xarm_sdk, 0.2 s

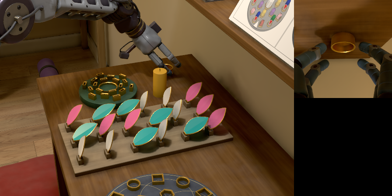R 737 -778 36, 0 -63 -78, 100 -1 0, 58, tips 18 -37 146, 18 37 147, -18 37 146, -18 -37 147. Base. Camera -421 -296 678, 80 -29 -52, -34 -94 0
arm.set_servo_cartesian([737.3, -778.0, 35.7, 180.0, 39.0, 89.6])
arm.set_gripper_position(392)
arm.move_thumb(18.4, -37.3, 146.5)
arm.move_index(18.4, 36.8, 146.5)
arm.move_middle(-18.4, 36.8, 146.5)
arm.move_ring(-18.4, -36.8, 146.5)
base.move(0.0, 0.0, 0.0)

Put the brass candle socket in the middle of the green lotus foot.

arm.set_servo_cartesian([737.9, -781.5, 32.7, 179.9, 39.1, 89.6])
arm.move_thumb(18.4, -37.5, 147.1)
arm.move_index(18.4, 36.5, 146.9)
arm.move_middle(-18.4, 36.5, 146.9)
arm.move_ring(-18.4, -36.5, 146.9)
